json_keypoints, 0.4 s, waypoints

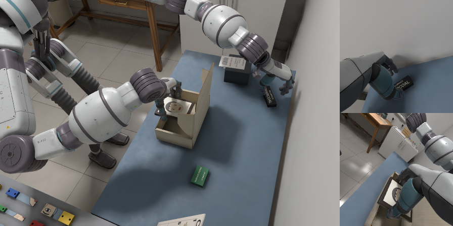R 649 -129 111, 12 2 -99, -3 100 2, 99, tips 21 -2 154, 30 117 155, 6 117 155. L 1007 126 61, -1 6 -100, -92 -40 -2, 58, tips 21 -19 153, 30 -97 155, 6 -97 155. Base. Camera 973 -712 881, -31 55 -78, 91 40 -8
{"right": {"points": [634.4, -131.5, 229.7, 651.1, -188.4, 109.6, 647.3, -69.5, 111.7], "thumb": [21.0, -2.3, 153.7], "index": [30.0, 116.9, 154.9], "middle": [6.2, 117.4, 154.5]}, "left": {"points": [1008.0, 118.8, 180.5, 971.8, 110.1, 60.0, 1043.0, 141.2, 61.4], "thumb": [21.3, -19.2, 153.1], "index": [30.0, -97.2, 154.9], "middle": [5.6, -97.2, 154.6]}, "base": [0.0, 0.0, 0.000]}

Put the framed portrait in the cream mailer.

{"right": {"points": [660.8, -109.3, 222.2, 677.5, -158.7, 102.3, 674.0, -54.7, 104.1], "thumb": [21.5, 26.7, 154.7], "index": [29.7, 98.0, 155.9], "middle": [6.2, 106.7, 154.4]}, "left": {"points": [1007.8, 118.8, 180.7, 971.6, 109.9, 60.2, 1042.9, 141.1, 61.6], "thumb": [21.4, -19.1, 153.1], "index": [29.9, -97.0, 154.9], "middle": [5.7, -96.9, 154.5]}, "base": [0.1, 0.0, 0.000]}
